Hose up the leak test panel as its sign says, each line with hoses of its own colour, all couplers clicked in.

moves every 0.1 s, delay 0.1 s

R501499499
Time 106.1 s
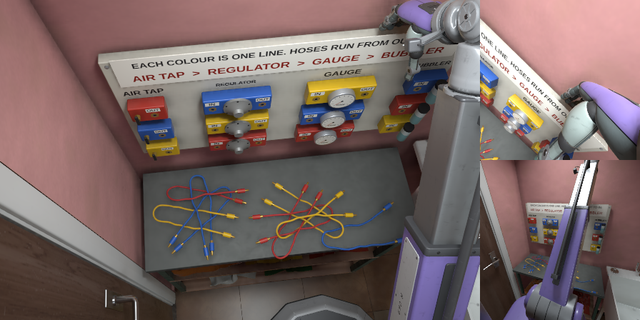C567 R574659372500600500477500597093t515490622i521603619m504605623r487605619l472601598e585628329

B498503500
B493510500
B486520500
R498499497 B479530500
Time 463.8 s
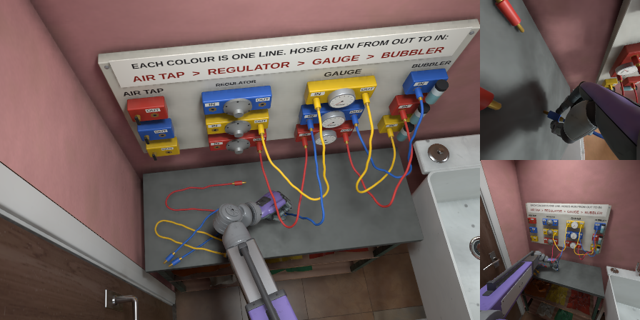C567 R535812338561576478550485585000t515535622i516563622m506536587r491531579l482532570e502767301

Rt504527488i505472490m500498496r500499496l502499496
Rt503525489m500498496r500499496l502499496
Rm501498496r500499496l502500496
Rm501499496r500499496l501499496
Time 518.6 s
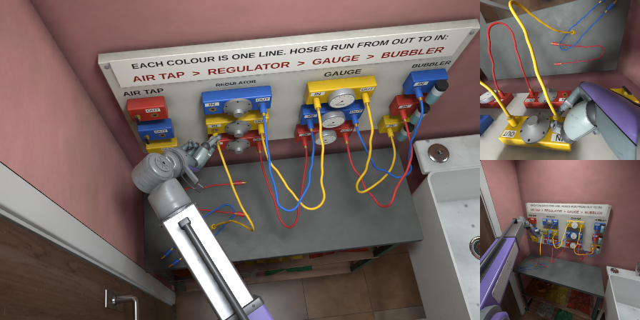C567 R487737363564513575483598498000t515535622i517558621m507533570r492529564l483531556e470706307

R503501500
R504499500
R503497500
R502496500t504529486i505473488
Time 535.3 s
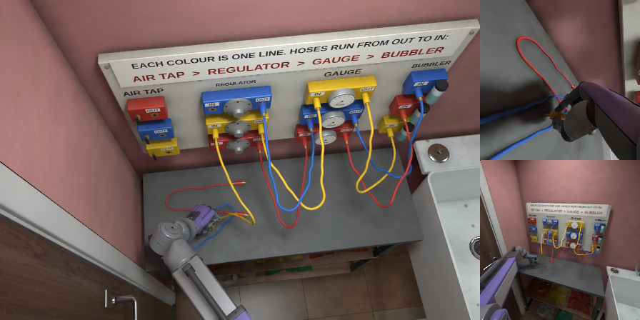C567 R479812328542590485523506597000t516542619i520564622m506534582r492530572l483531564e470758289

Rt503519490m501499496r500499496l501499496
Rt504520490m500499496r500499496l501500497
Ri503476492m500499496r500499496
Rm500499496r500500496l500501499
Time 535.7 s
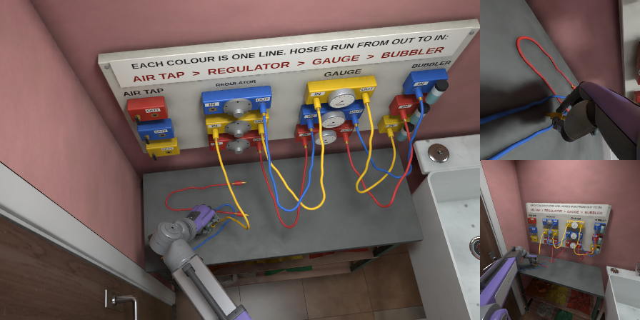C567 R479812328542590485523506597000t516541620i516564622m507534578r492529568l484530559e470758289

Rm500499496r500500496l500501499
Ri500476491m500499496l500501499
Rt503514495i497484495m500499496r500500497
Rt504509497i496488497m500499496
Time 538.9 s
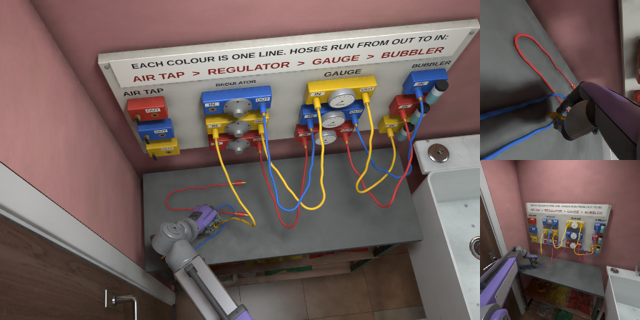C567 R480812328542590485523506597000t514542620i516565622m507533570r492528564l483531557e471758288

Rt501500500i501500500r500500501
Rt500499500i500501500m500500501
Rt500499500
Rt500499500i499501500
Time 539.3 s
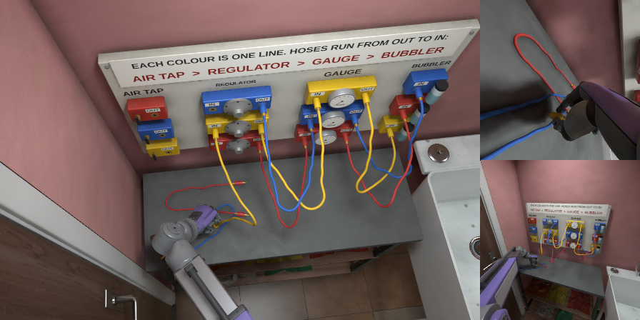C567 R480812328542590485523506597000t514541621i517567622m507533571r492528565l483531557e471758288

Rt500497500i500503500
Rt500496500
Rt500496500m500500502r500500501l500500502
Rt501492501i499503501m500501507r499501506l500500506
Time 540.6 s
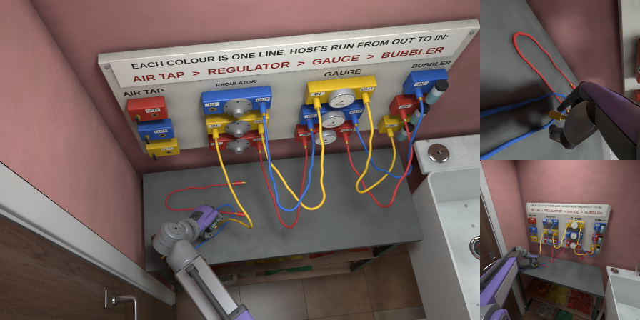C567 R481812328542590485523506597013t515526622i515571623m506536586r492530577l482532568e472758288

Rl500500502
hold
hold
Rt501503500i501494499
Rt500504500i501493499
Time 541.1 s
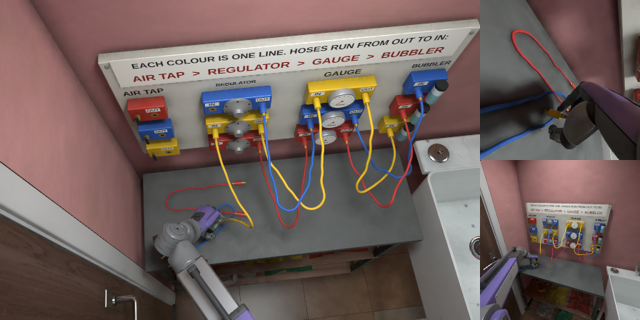C567 R482812327542590485523506597012t515526622i515569623m506536587r491531579l482532570e473758288

Rt500504500
Rt500504500i500500501
Rt500504500
Ri500501500
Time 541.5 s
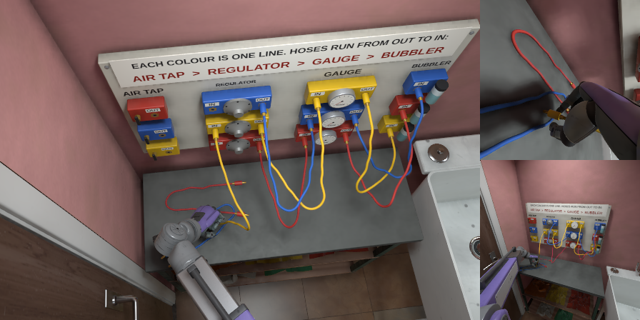C567 R482812327542590485523506597005t515531622i516564622m506536587r491531579l482532570e473758288

Rt500504500i500497499
Rt500504500i500498499
Rt500504500i500501500
Rt500503500i500504501
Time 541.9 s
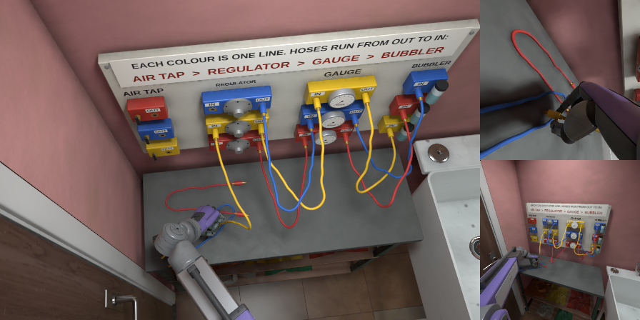C567 R482812327542590485523506597000t515535622i516563622m506536587r491531579l482532570e473758288

Rt500503500
Rt500504500i500501500
Ri500498500
Rt500504500
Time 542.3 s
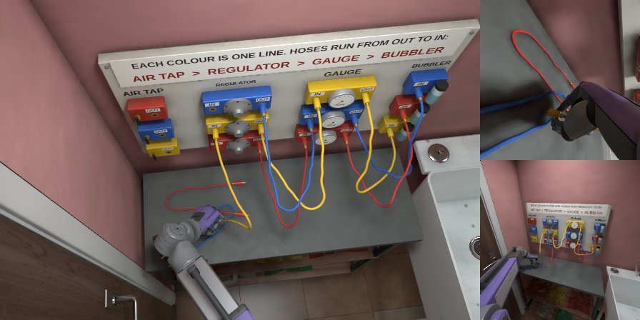C567 R482812327542590485523506597000t515539622i516566623m506536587r491531579l482532570e473758288

hold
Rt500504498i500498499
Rt501512494i501489497m500498496r500499496l501500498
Rt501512494l502499496
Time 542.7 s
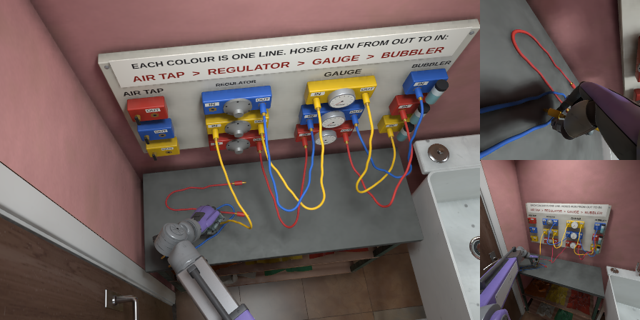C567 R482812327542590485523506597000t516540622i516565622m506537587r491531579l482532570e473758288

Ri502490498m500498496r501499496
Rm500498496r501499496l502499496
Rm500498496r500499496l501499496
Rm500498496r500499496l501499496
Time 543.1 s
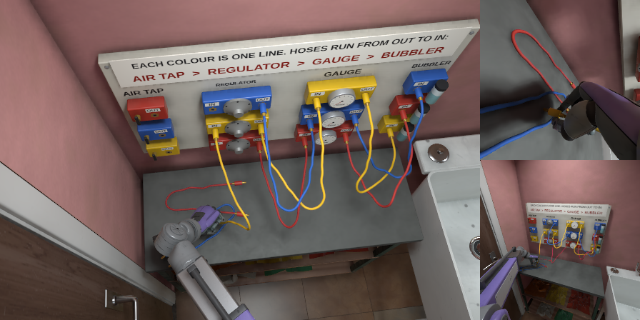C567 R482812327542590485523506597000t516541621i516563622m506535583r492530574l484531565e473758288

Rt501511496i501490498m501498496r500499496l501499496
R501498500t501512495i501489497m501499496r500499496
Rt501513495m500499496r500499496l500500498
R501497500t501514494i502488497m500499496r500499496
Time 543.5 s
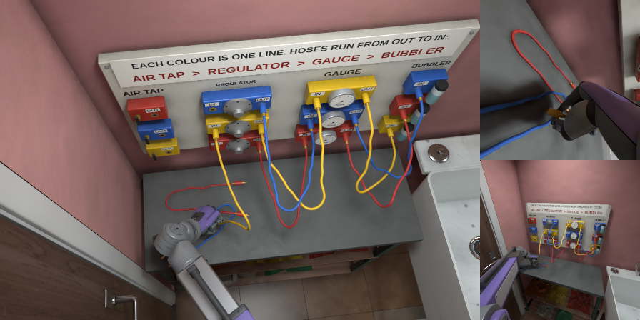C567 R482812327542590485523506597000t516541621i516562622m507534580r492528570l484530560e473758288

Rm500499496r500500496l500501499
Rm500499496l500501499
Rt501514494i501487497m500499496r500500497l500501499
Rt501515494m500499496r500500497l500501499
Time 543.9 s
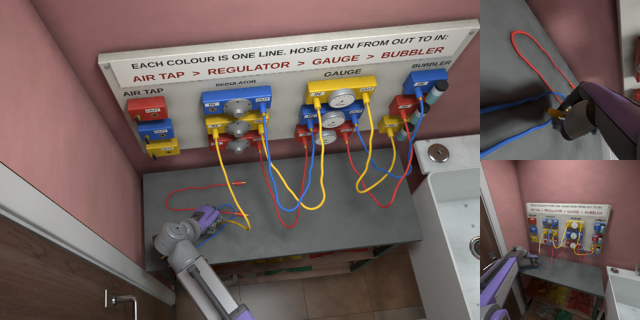C567 R482811327542590485523506597000t516541621i516563622m507533576r492528567l483531558e473757288

Ri502486496m500499496
Rt501513494i502488497m500500498r500501499l500500501
Rt501503498i501495499m500500504r499501505l501499505
Rt500491500i500503500m500501506r499503508l500500508
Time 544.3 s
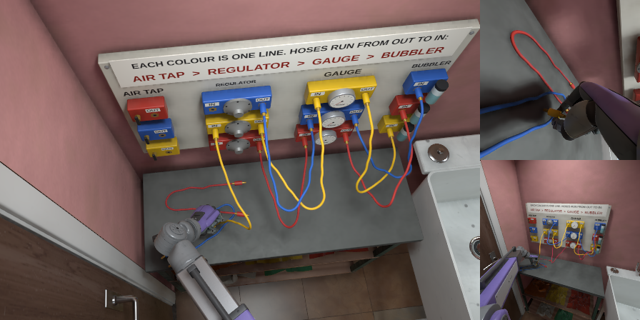C567 R482811327542590485523506597000t515541621i516562622m507533572r492528565l483531557e473757288

Rt500488501i499505501m500503512r499502509l499501508
Rt499488501i499506501r500501506l499501506
Rt499493501m500502507r500501505l500500502
Rt500498500i500501500m500502504l500501505
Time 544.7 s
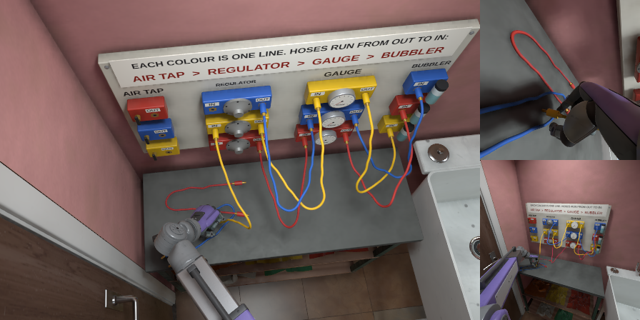C567 R482811327542590485523506597008t515528622i515568623m507535584r491530576l482531566e473757288

hold
R500496500
R498491501
R495486501
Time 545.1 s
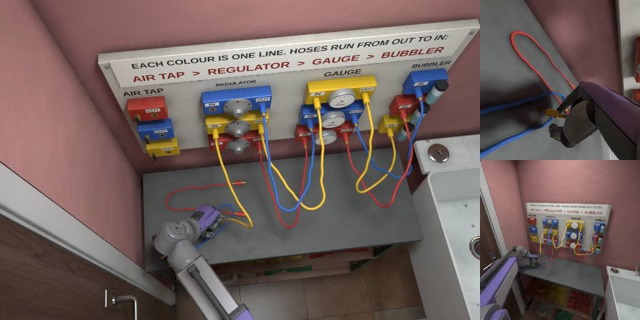C567 R481810328542590485523506597010t515528622i515568623m507537587r491531578l482532570e473757288

R494483502
R493483499
R493484494
R494488492
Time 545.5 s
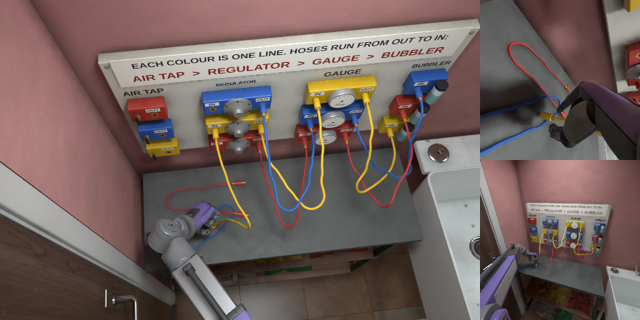C567 R478804328542590485523506597010t515528622i515568623m507537587r491531578l482532570e470752288

R497493494
hold
hold
hold
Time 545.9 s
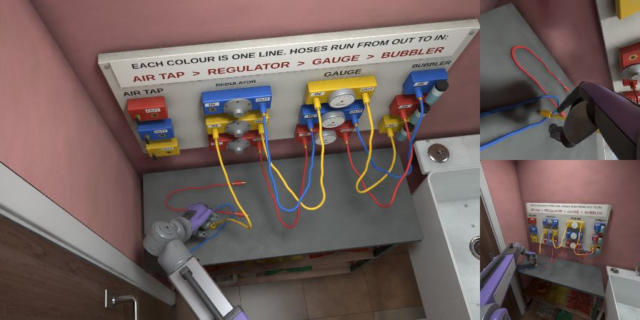C567 R477802326542590485523506597010t515528622i515568623m507537587r491531578l482532570e469750286

R501499500
R502502503500501500500
R502508508500503498500
R504514511500505497500
R505517509500505497500
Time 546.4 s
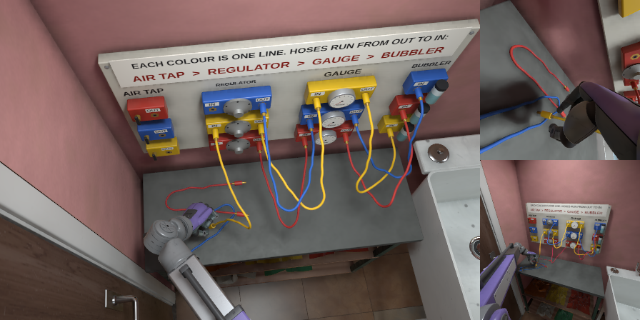C567 R477803327542589484525506597010t515528622i515568623m507537587r491531578l482532570e468751288

R507516504500504498500
R507514500
R506509499
hold
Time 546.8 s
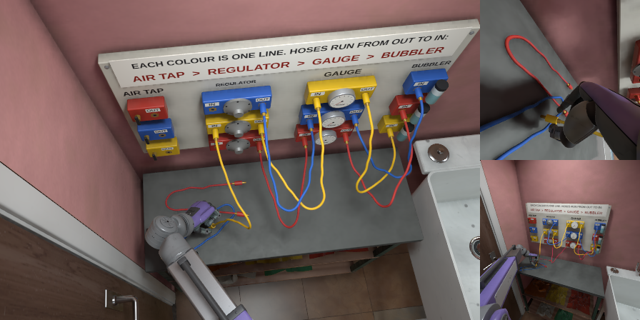C567 R479810330544588481530505595010t515528622i515568623m507537587r491531578l482532570e467757292

hold
hold
R499498497
R497498494
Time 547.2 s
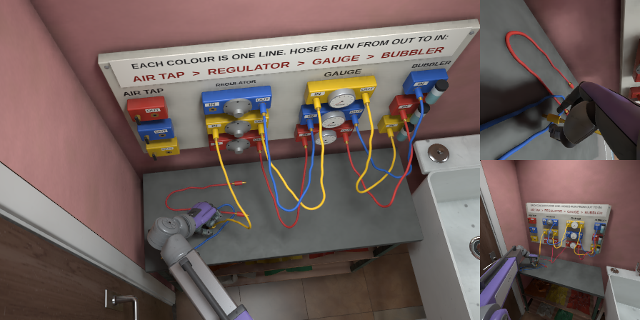C567 R480811329544588481530505595010t515528622i515568623m507537587r491531578l482532570e468758292

hold
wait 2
Rt500502500
Rt500505500i500497500
Rt500505500
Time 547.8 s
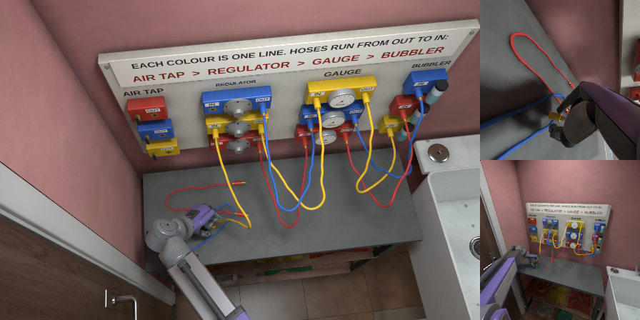C567 R479811328544588482530505595009t515528622i515568623m507537587r491531578l482532570e467758291

Rt500505500i500496500
Rt500504500i501496499
Rt500504500i501495499
Rt500504500i500499500
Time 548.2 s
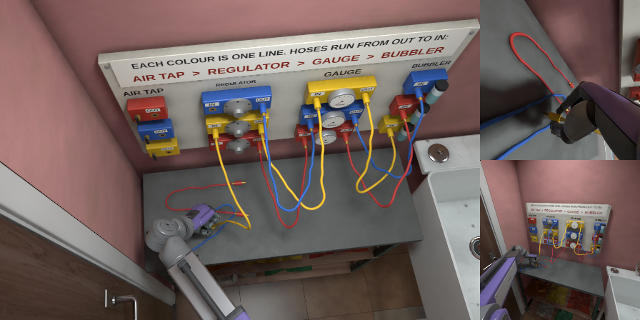C567 R479811328544588482530505595001t515534622i516563622m507537587r491531578l482532570e467758291

Rt500500499i499505501
Rt501509496i501495499m500499498r500499497l501500499
Rt502517493i502485496m500498496r500499496l501499496
Rt501515495m500498496r500499496l502499496
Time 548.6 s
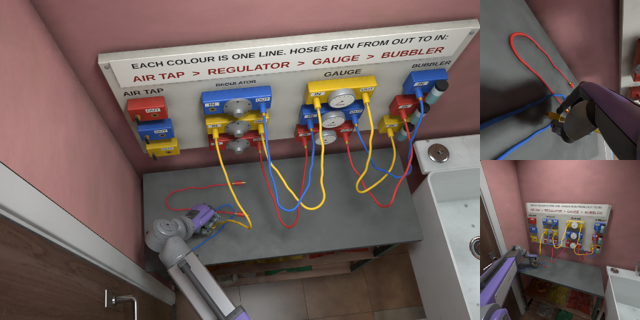C567 R479811328544588481530505595000t515537621i516564622m507537587r491531578l482532570e467758291

Rt501514495m500498496r500499496l502499496
Ri502486496m500498496r500499496l501499496
Rt502515494m500498496r500499496l501499496
Ri502485496m500499496r500499496l501499496
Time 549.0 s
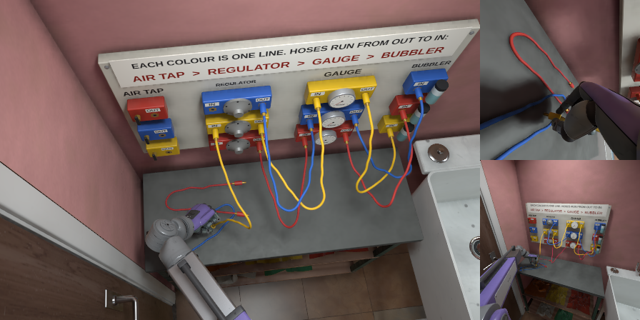C567 R479811328544588481530505595000t515539621i516562622m507534582r492530573l484531564e467758291

Rt502516493m500499496r500499496l501500497
Rt501508497i501492498m500499499r500500499l500500499
Rt500499500i500499500m500500502r500501502l500500502
Ri500501500
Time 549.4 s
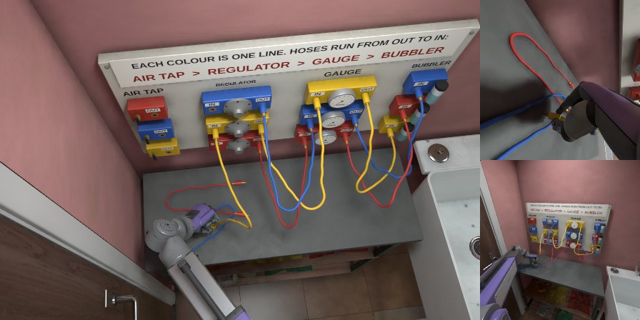C567 R479811328544588482530505595000t515539621i516562622m507533578r492529570l484530560e467758291

Rt500499500
Rt500499500
Ri500500499
hold
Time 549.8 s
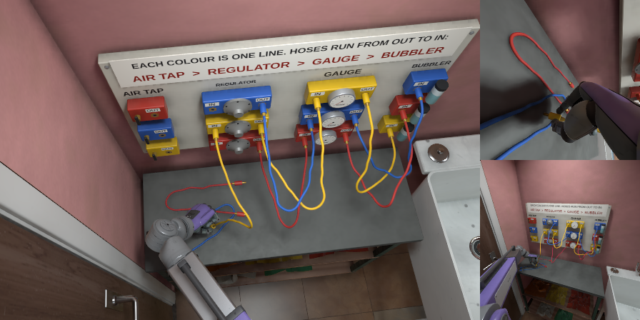C567 R479811328544588482530505595000t515537621i516564622m507533580r492530572l484530562e467758291

hold
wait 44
R502499499
R503500499
R504500499
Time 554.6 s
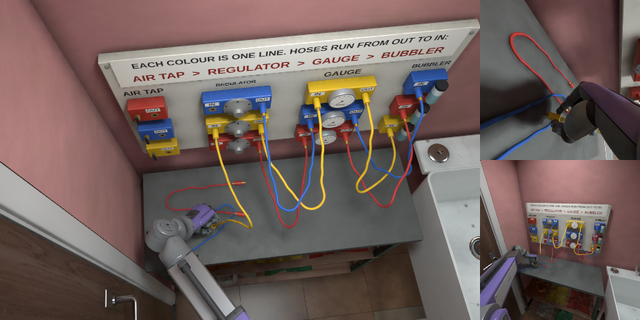C567 R479811328544588482530505595000t515536621i515564622m507533581r492530572l484530562e467758291

hold
hold
R501499499
hold
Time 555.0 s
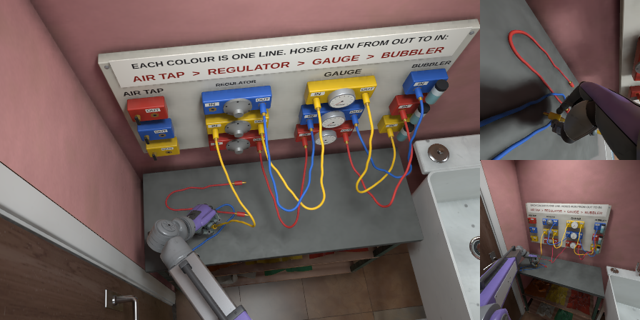C567 R480811328544588481530505595000t515536621i515564622m507533581r492530572l484530562e468758290

hold
Rt500501501i500497500m500503506r499501506l498503509
Rt500503500i501495499
Rt500504500l499502507
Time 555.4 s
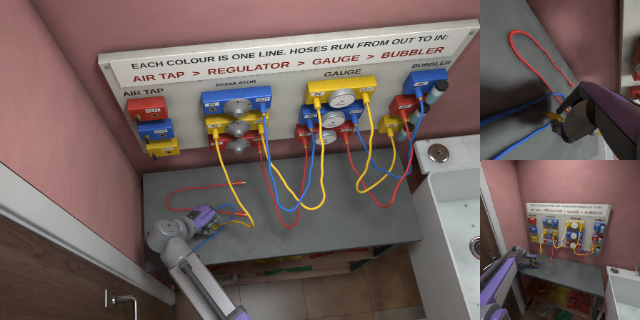C567 R480811328544588482530505595000t515536622i516564622m507534582r492530574l483530564e468758290

Rt501505498i501496499
Rt502515493i502485496m500499497r501499497l501500498
Rt504524488i504475492m500498496r501499496l501499496
Rt504526487i505472490m500498496r500499496l502499496
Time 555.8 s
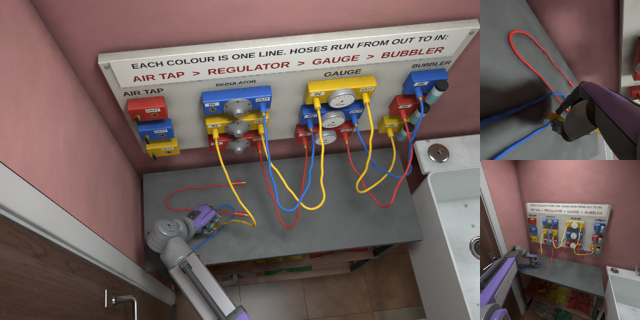C567 R480811328544588481530505595000t515538622i516562622m507536586r491531578l482532570e468758290

Rt504526487i505472489m500498496r500499496l501499496
Rt503526487i504477491m500498496r500499496l501499496
Rt503521491i503483495m500499496r500499496l501499496
Rt502515494i501489497m500499496r500499496l501500496
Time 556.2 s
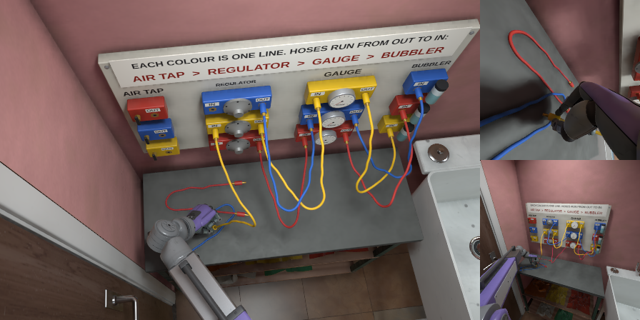C567 R480811328544588482530505595000t515538622i517558622m507534581r492530573l483531564e468758290

Rt502509497i499495499m500499496r500499496
Rt503509497i500496499m500499496r500500496l500501499
Rl500500501
Rt502507497i500497499m500500499r500501499
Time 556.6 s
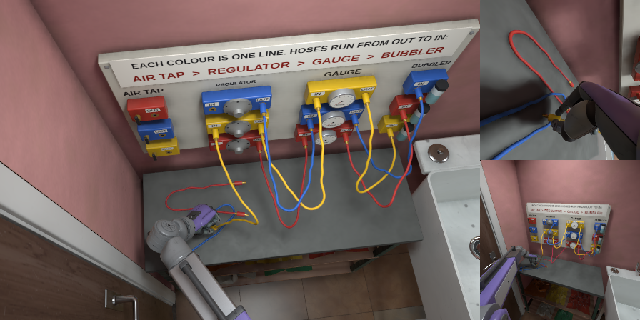C567 R480811328544588481530505595000t514538622i516559622m506533577r492529569l484531560e468758290

Rt500502500i500499500m500500501r500500501l500500501
Rt500499500i500499500l501500500
Rt500499500i500499500
Rt500499500i500501500m500500501
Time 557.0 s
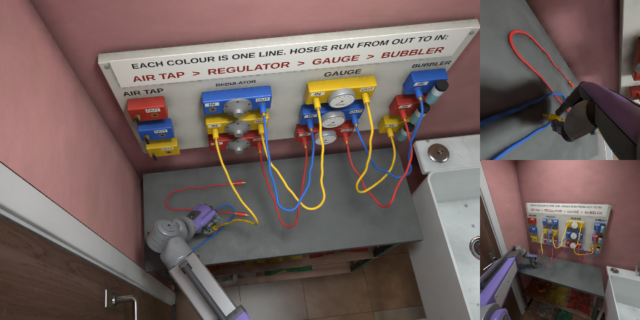C567 R480811328544588481530505595000t514537622i516560622m506533576r492529570l484531560e468758290

Rt500499500
Rt500497500i499503501
Rt500493500i499506501m500501503r500500502l499500502
Rt501491500i499509501m500502506r500501503l500499504
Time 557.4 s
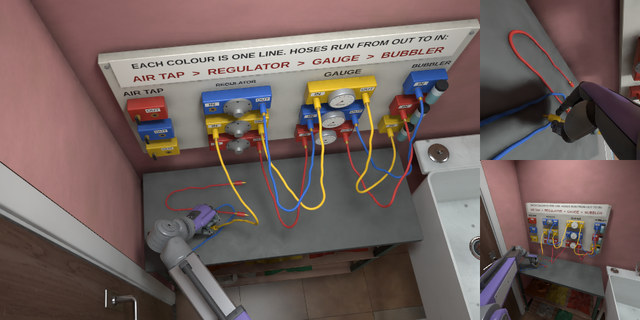C567 R480811328544588481530505595000t514535622i516561622m506533577r492529570l484531560e468758290

Ri499506501m500502507l499501507
Rt501496500r500501503l499501506
Ri500501500m500501503r499501503
Rm500501502r499501503
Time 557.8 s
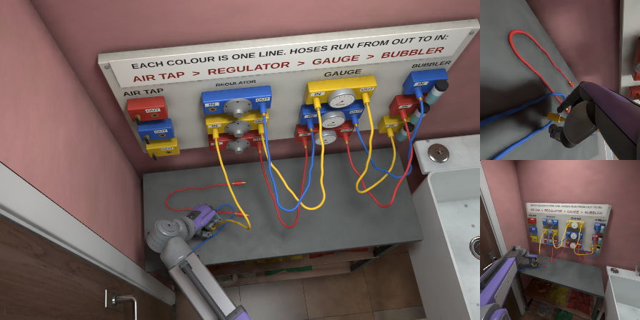C567 R480811328544588481530505595010t515527622i515569623m506535584r492530574l483531566e468758290

Rr500501503l500501502
Rr500501502l500501502
Rl500501503
hold
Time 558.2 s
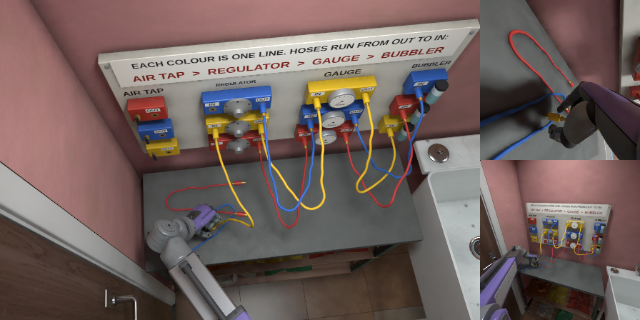C567 R480811328544588481530505595011t515526622i515569623m506536586r492531578l482532568e468758290

hold
hold
hold
hold
